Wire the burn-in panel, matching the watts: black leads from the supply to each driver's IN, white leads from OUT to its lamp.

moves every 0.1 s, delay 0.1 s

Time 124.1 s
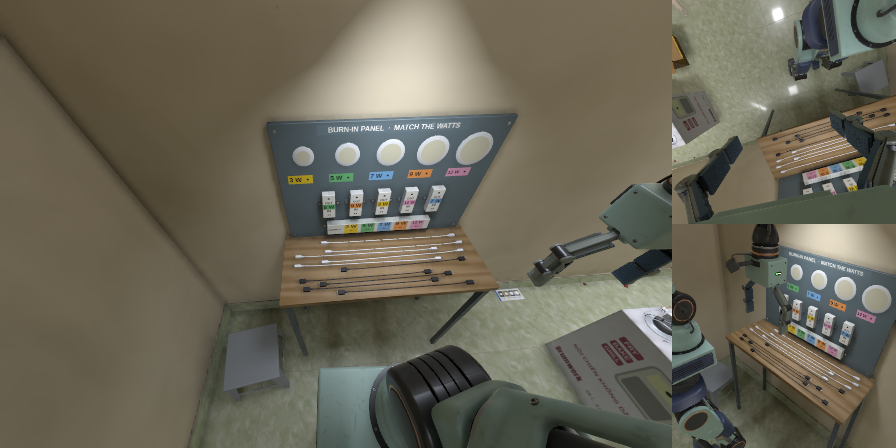C547 R603586298500600500400500498138e550507229

hold
B500498501
B502492502
B504485504
B505478507
B506473508
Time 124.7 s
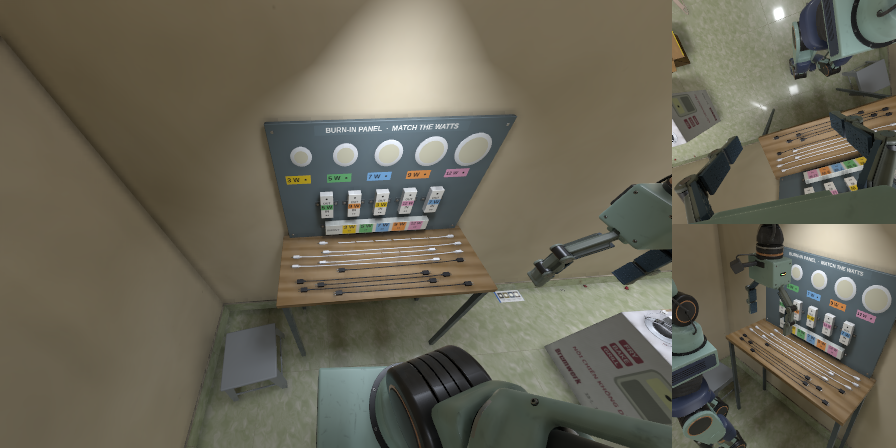C547 R603586298500600500400500498138e549507229

B507469509
B507468510
B507468510
B507471509
B506475508
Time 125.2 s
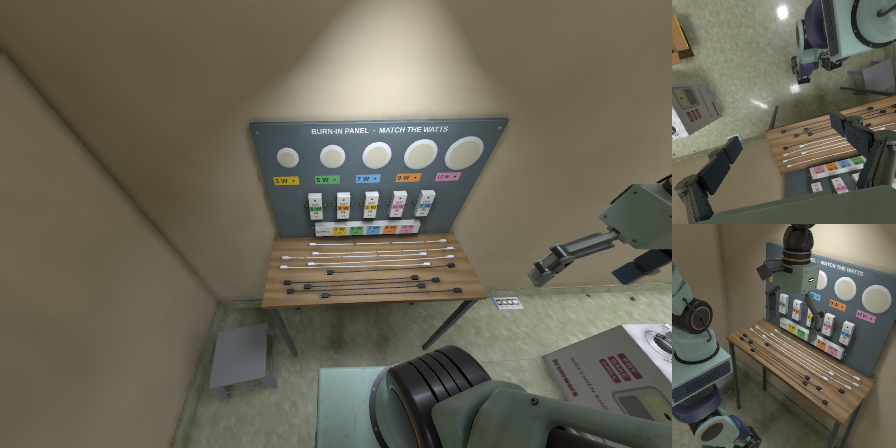C547 R603587298500600500400500498138e548507229

B505480506
B503486504
B501493502
hold
hold
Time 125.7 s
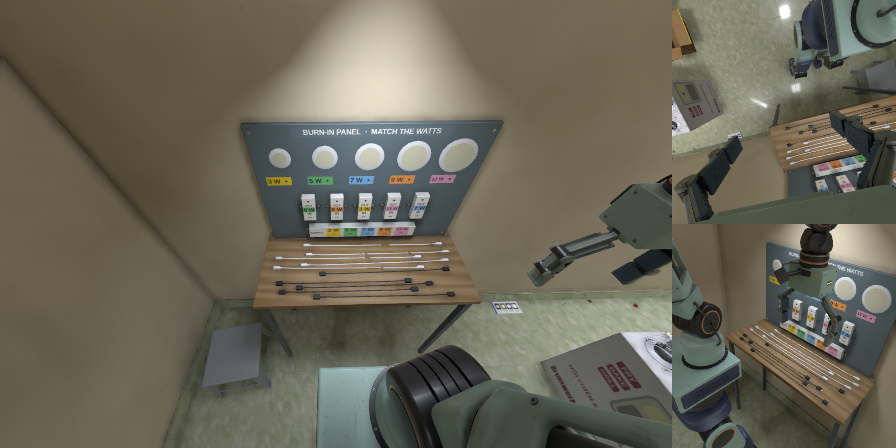C547 R603587298500600500400500498138e550507229

hold
hold
hold
R500502500
R500508500e500508500
R500515500e500517500
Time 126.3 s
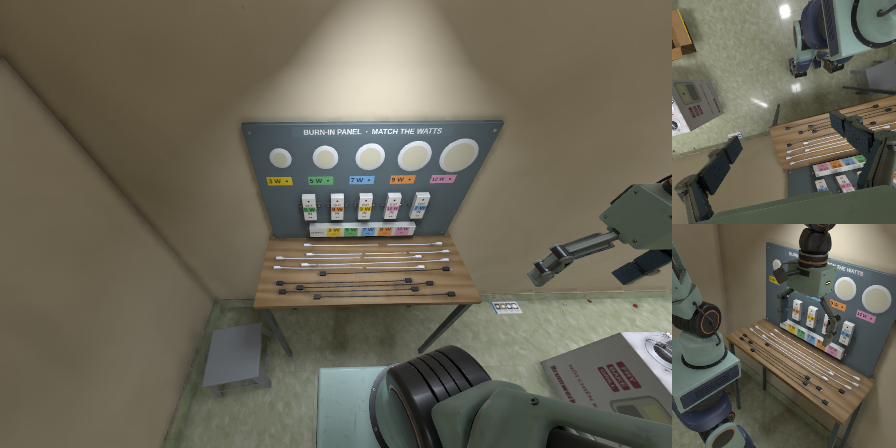C547 R603587298500600500400500498138e550507229

R500521500e500522500
R500525500e500521500
R500526500e500520501
R500523500e500520501
R500519500e500520500
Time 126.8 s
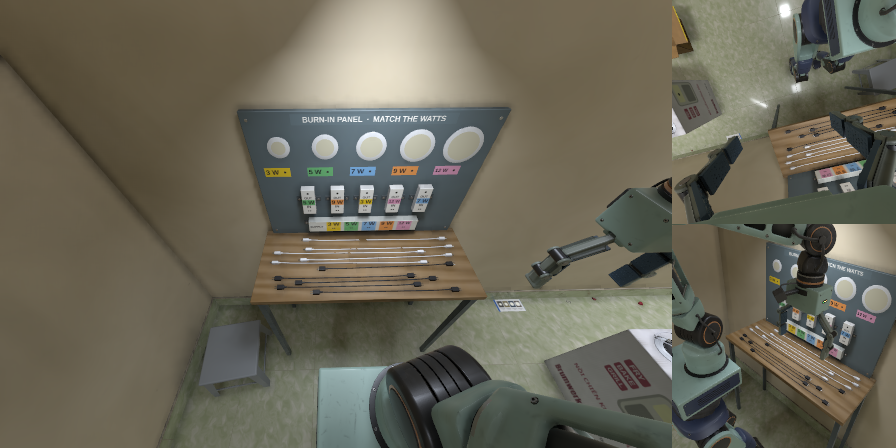C547 R603588298500600500400500498138e550507229

R500519500e500520499
R500519500e500520499
R500519500e500520500
R500519500e500520500
R500519500e500520500
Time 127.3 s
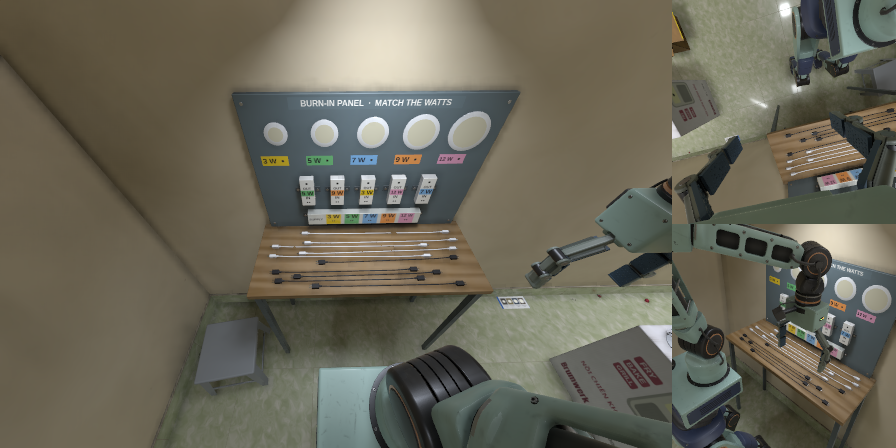C547 R603588298500600500400500498138e550508229

R500519500e500520500
R500516500e500521499
R500508500e500515499
hold
hold
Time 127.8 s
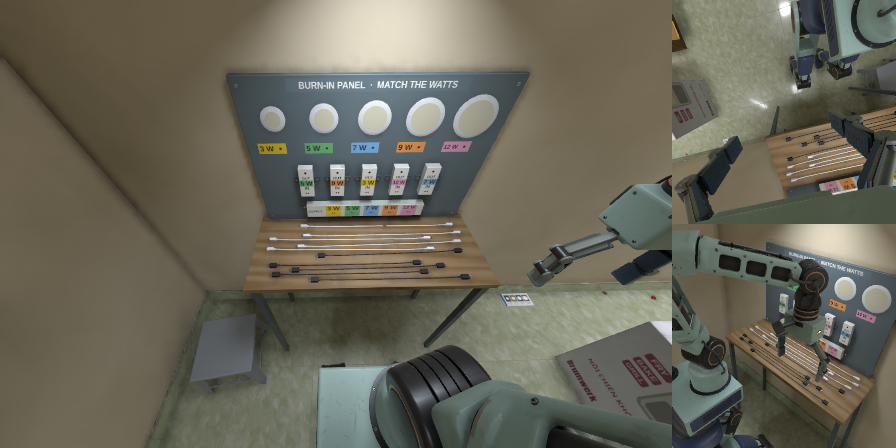C547 R603586298500600500400500498138e550507229

hold
hold
hold
R495505508501501500488
R490511517502503500464
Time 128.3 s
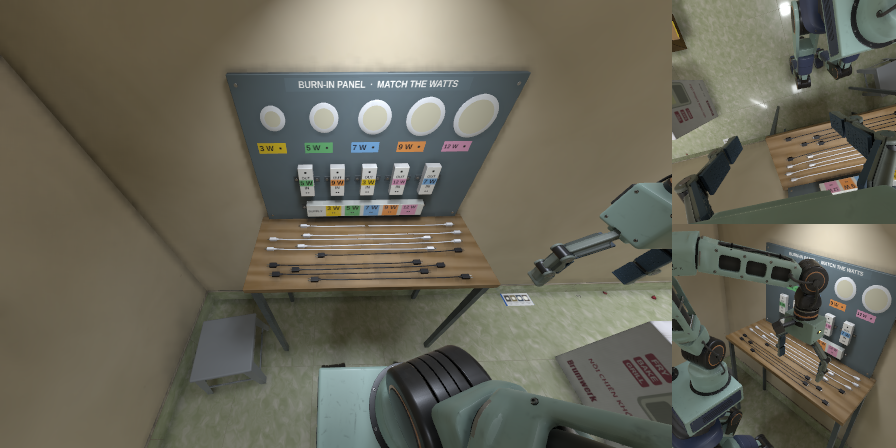C547 R603587299500600500400500498138e550507229

R485517527503505500500
R482521534505506500460
R480522537506506499467
R479522537506507499470
R478522537507508499500
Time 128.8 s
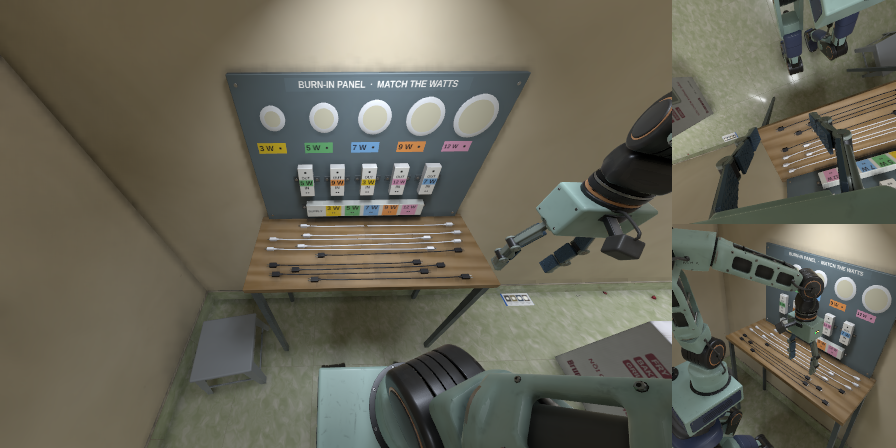C547 R594597315501600507400501508079e548504237

R479522537507509499500
R479522536508510499500
R478522537510512499500
R477522537511512498500
R478523536511511497500
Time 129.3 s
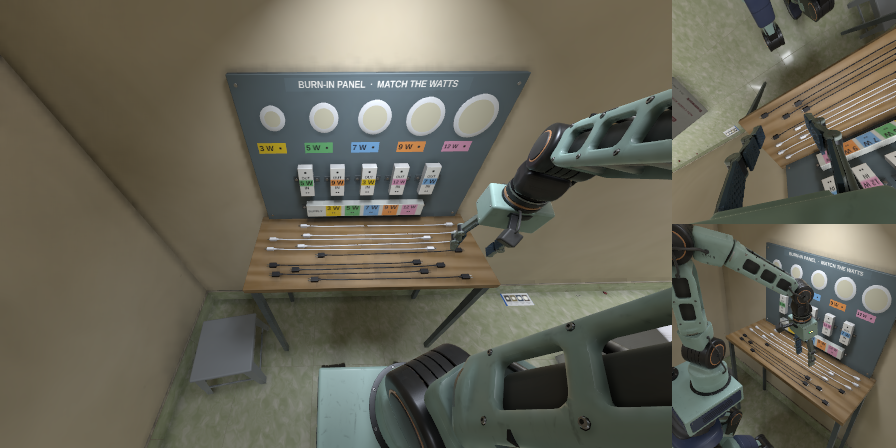C547 R582609336506598521404500528071e544501249

R479524535510510497500
R481522533509508497500
R483520530506505498500
R484519527504503499500
R487515522
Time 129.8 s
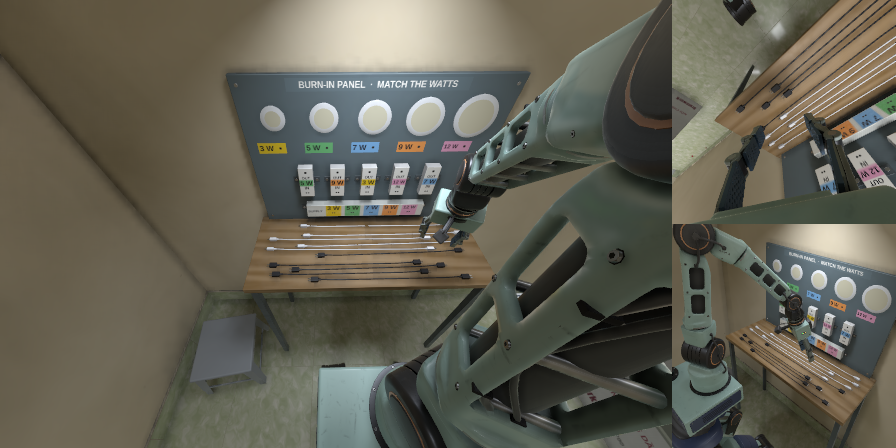C547 R572622354515593532409501542071e536501266

R491511515
R496505507
hold
hold
hold
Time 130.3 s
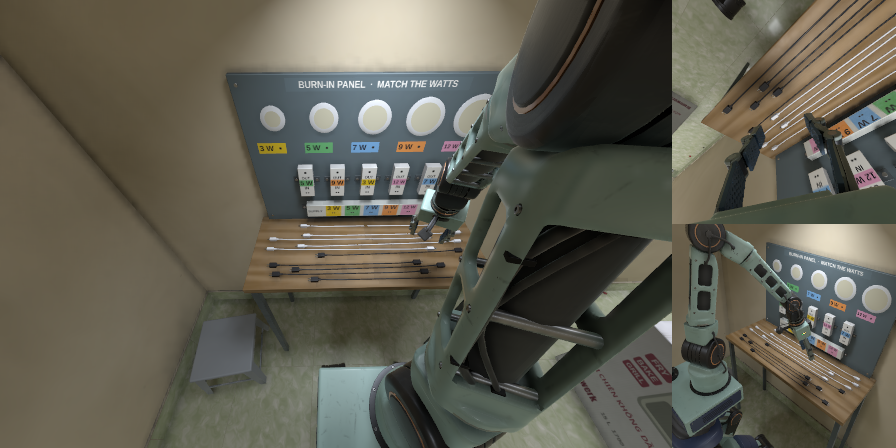C547 R568626359516593533409500542071e531502275

R506503502500504500489
R512506504500509500470
R520510507500513500500
R525513508500516500470
R528514509501517499500
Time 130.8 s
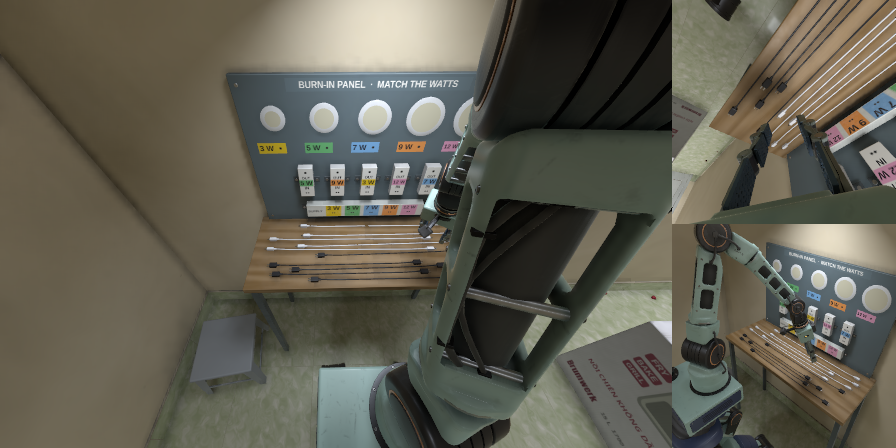C547 R576630362521593530419500558033e529505285

R529515510501517499493e490514536
R529515509500517500500
R530516509500518500500
R529516510500518499500
R528516510500517499500
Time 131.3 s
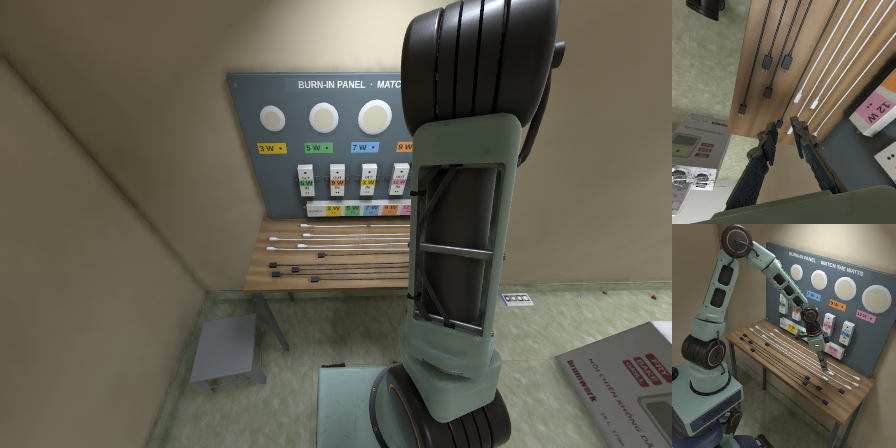C547 R591637366530593522440500580026e526512301

R527517510500517500500
R526516509501517500500
R524516510501517500500
R522516510500517500500
R521517510500518499500
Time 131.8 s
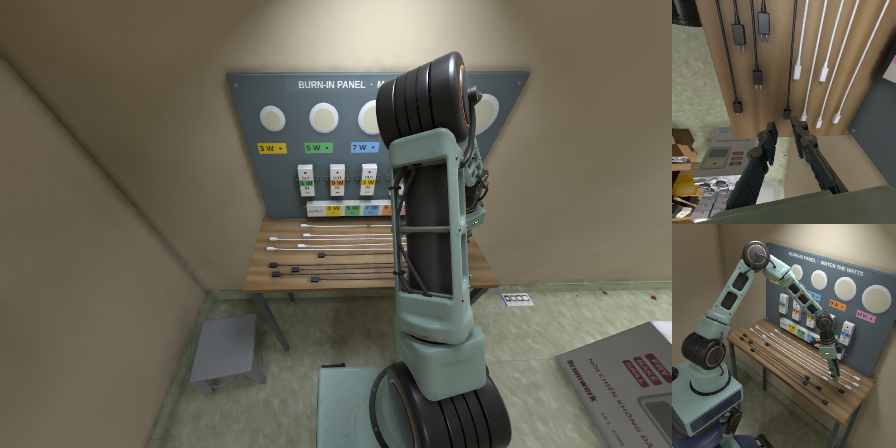C547 R605646372535593511470500595026e526526320

R519517510500517499500
R517514509500513500500
R513511507501510500500
R507506504
hold
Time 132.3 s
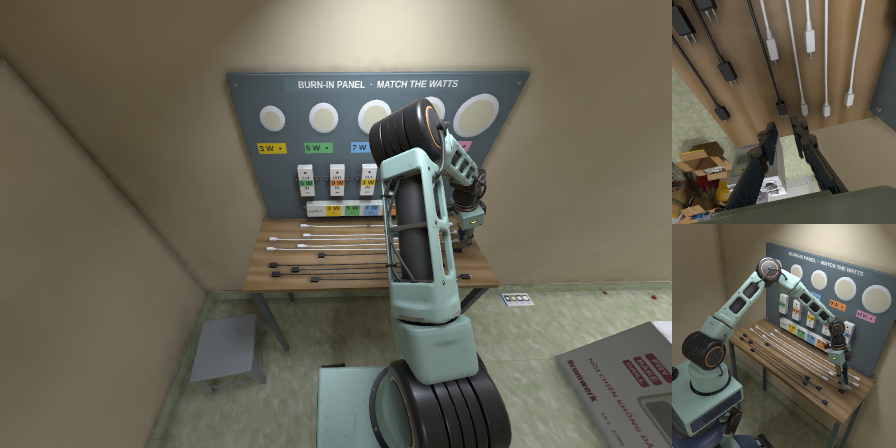C547 R614654377537593502495500600026e527541333

R500500500500500500500
hold
hold
R498505500
R496511500
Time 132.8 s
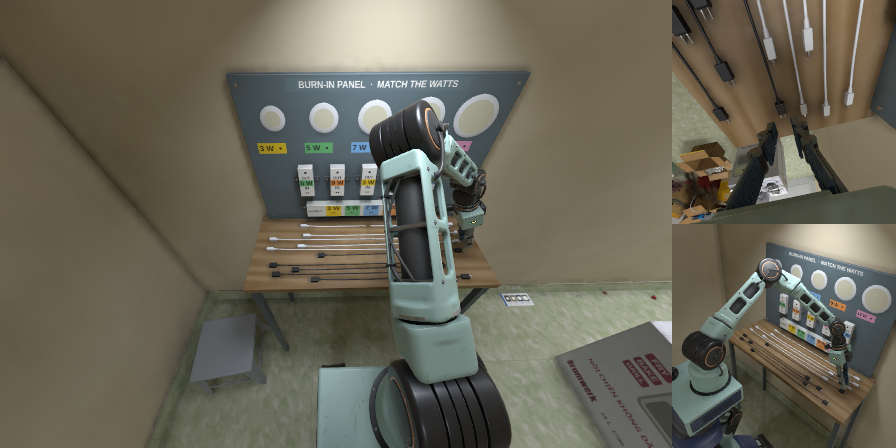C547 R614654377537593502495500600026e527542333

R494516500500499500500
R493518499
R496517499
R499513500
R500507500
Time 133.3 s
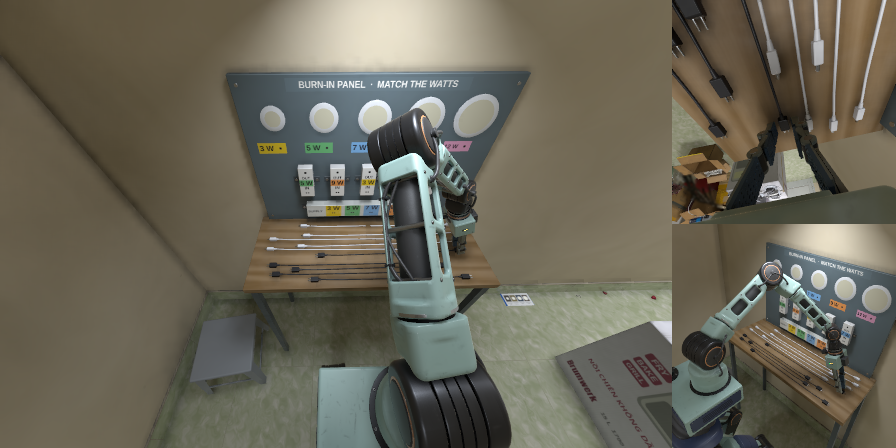C547 R612663377537593502494500600026e527545335

hold
hold
R500500501500500500482
hold
R500500500
hold
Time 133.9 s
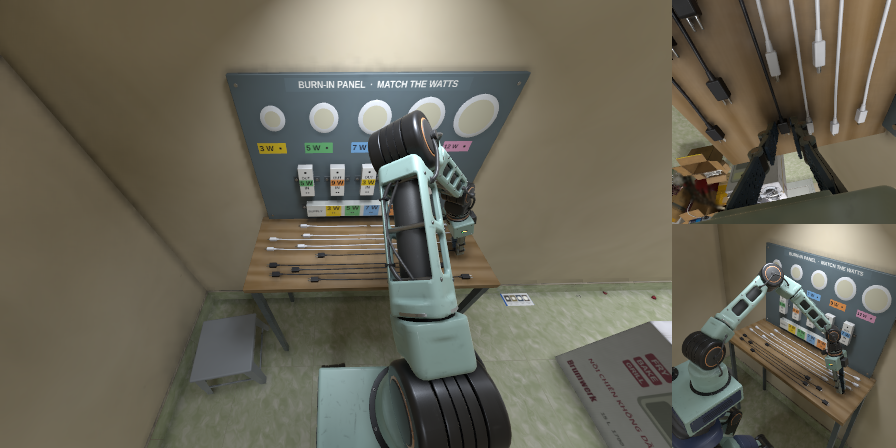C547 R612664377537593502494500600019e527546336

hold
hold
hold
hold
R498493500
R497485499500499500500
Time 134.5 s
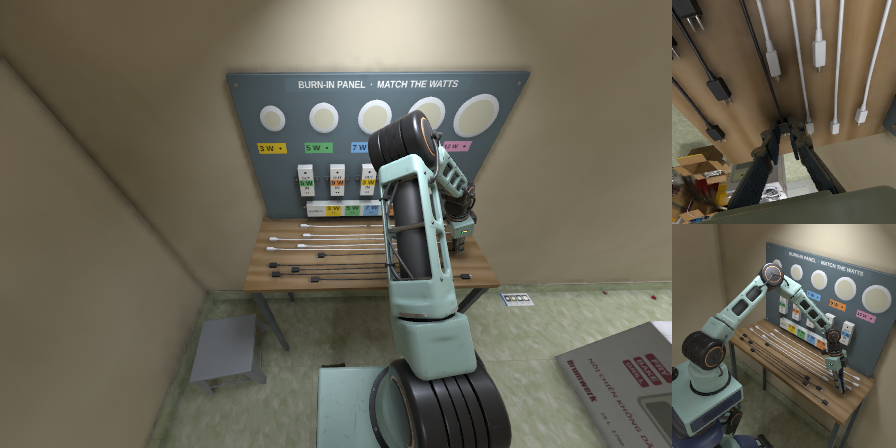C547 R612664377537593502494500600016e527546336

R494479499500495500500
R492476500500491500500
R490477502500487500500
R488480504500484500500
R487482505500483500500
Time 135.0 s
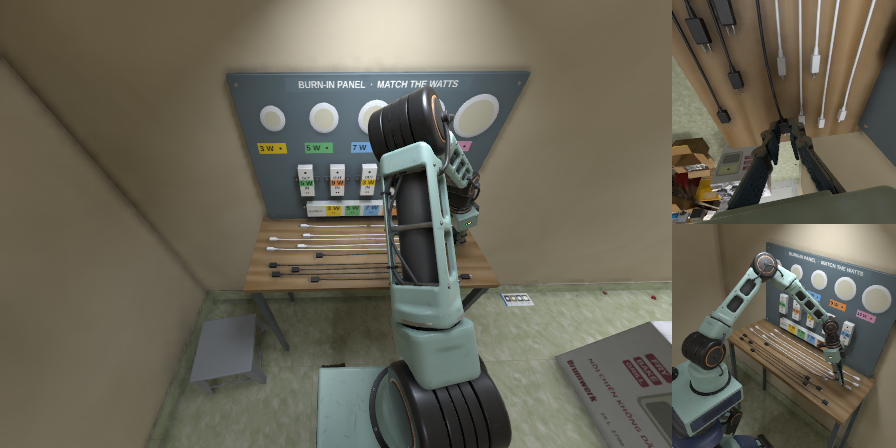C547 R607652377536593508478500598016e526536329

R487485505499483500500
R486489506500482500500
R484492507500482500500
R483494508500482500500
R482496509500482501500
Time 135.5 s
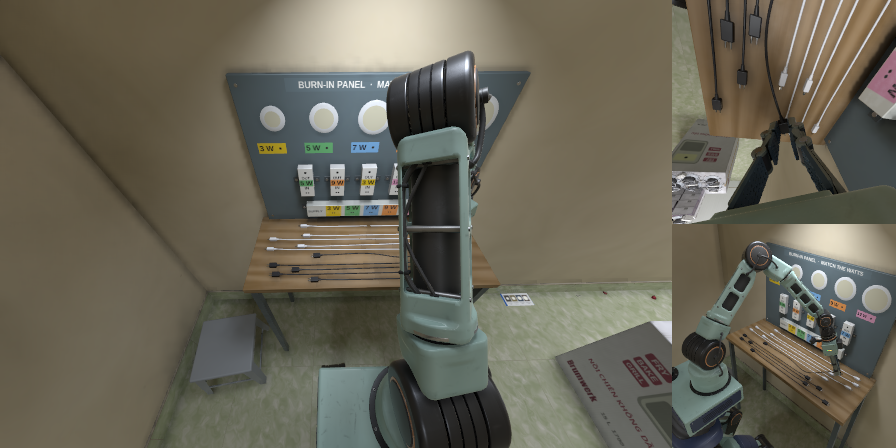C547 R599646381532593520447500585016e528525320

R481499510500482501500
R482500510500482501500
R481501510500482501500
R481502510500482501500
R481502510500483500500
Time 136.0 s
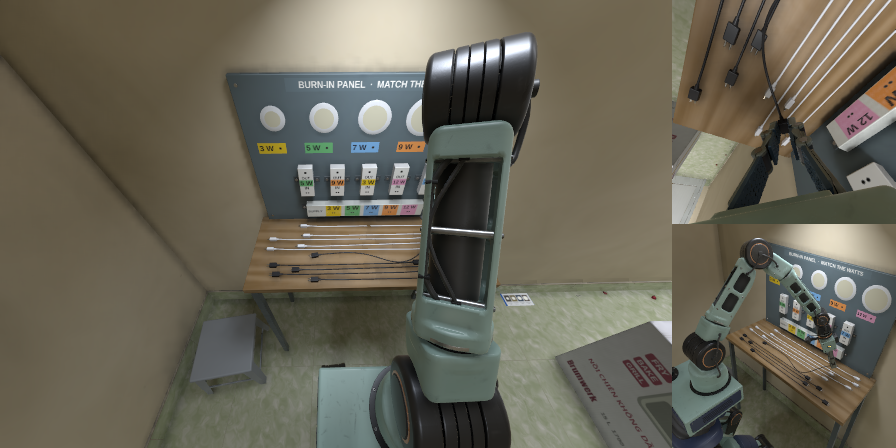C547 R589645386522593529421500561016e535520314

R481503510499483501500
R482504510499482501500
R483505510500482501500
R484505510500482501500
R486505511500482500500
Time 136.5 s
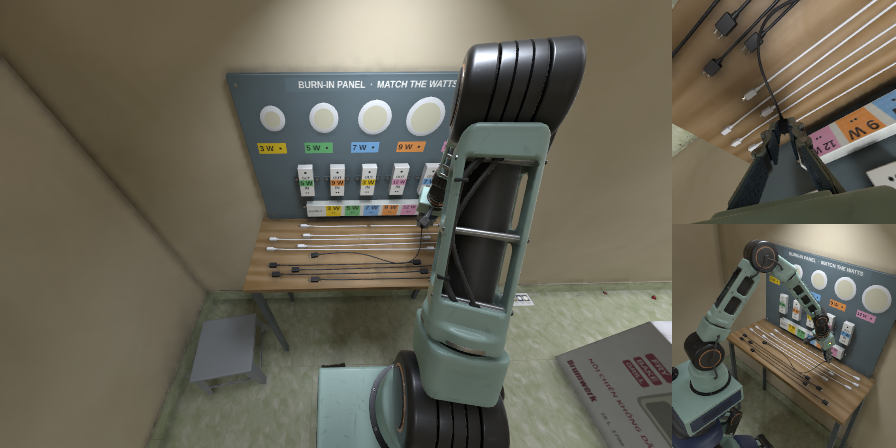C547 R579648391511593534405500531016e542520312

R488506511501483500500
R490506511501483501500
R493504514501485501500
R495503516501489500500e508508507
R496502516501494500500
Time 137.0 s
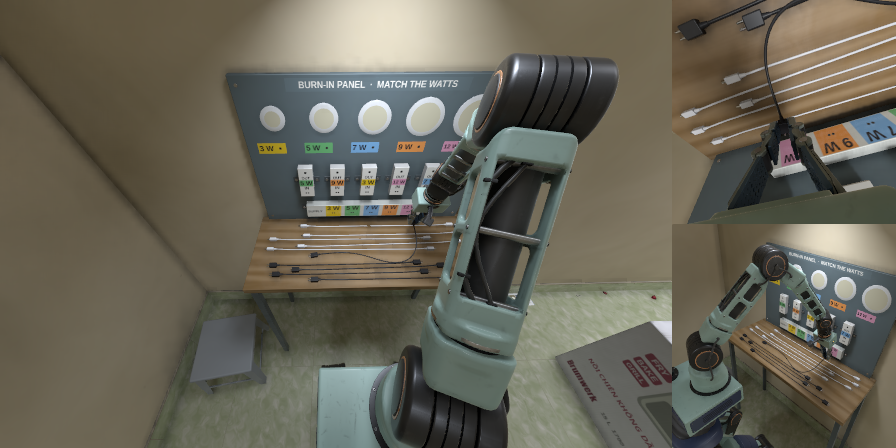C547 R573650398500593536400499501016e552523314

R498500513
R499500507
hold
hold
hold
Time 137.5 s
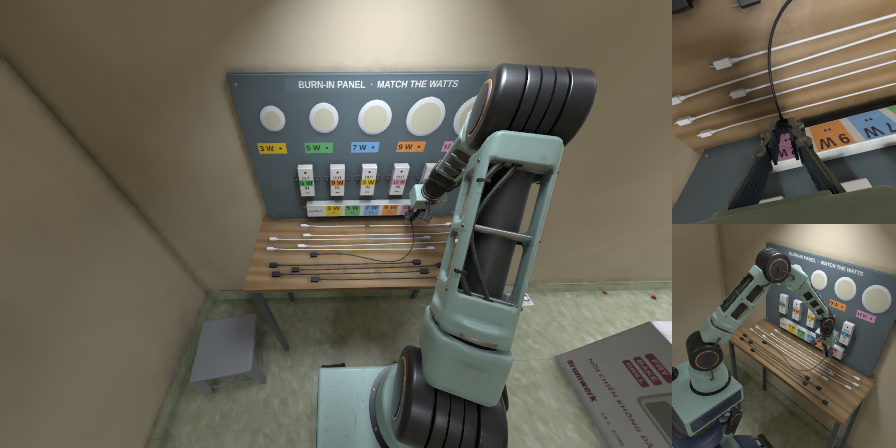C547 R573651403499593537400500497016e552525317

R501500503
R502499507
R502500509
R500500509
R499500510
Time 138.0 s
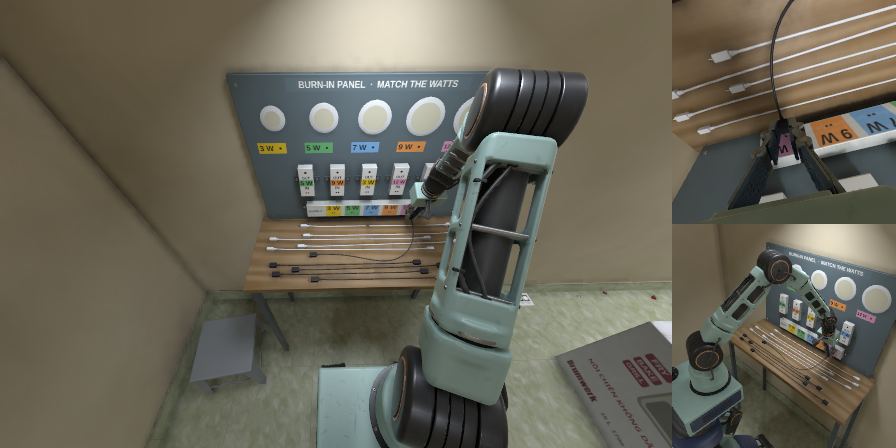C547 R573651406499593537400499497016e552526318

R500500510
R501500509501500499500
hold
hold
R500500513
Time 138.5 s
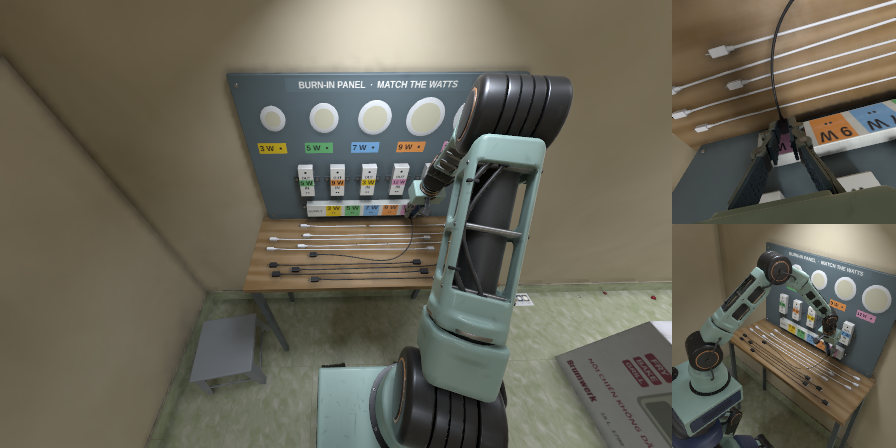C547 R573650408499593535400500497016e551528320

R500500517
R500500517
hold
hold
R500500511
R501500506
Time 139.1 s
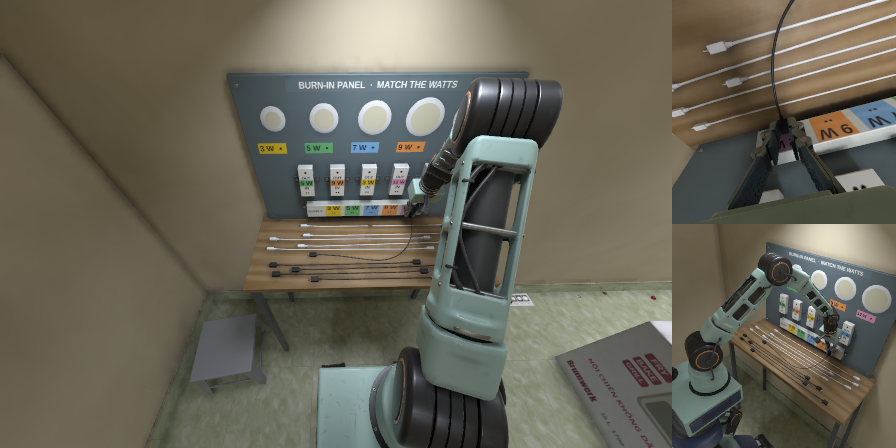C547 R573650410499594534400500497016e551529322

R501500500
R501500498
hold
hold
R501499499500500500510
